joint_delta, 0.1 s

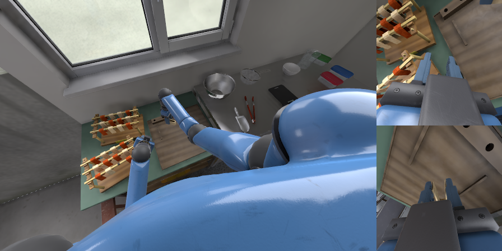R joints -12 35 59 6 -101 -35, 593 -84 119, -15 8 -99, 73 -67 -16, 29. L joints -26 -12 123 -17 -72 -17, 475 88 188, 68 -3 -73, -51 -74 -44, 34. Torso joints 768. Base. Camera 93 -26 877, 47 -19 -86, -38 -92 0

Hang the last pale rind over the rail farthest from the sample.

R497519483513484598498 L447504461429576642500 B500500500
